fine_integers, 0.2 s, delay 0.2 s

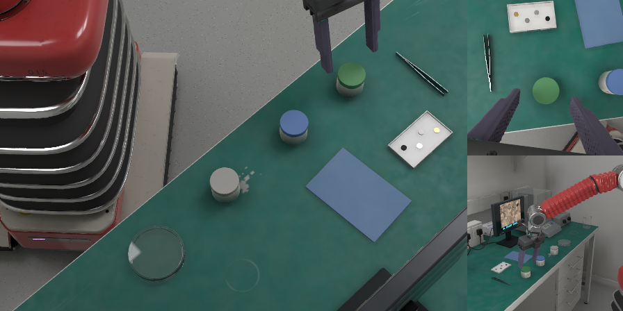R 190 679 85, 24 13 -96, 50 -86 0, 78. Camera 925 575 1209, -43 -7 -90, -6 100 -5
19003,67860,8510,-29397,-7958,-4108,7824

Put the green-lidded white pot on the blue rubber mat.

20118,68381,4415,-29406,-7952,-4105,7824
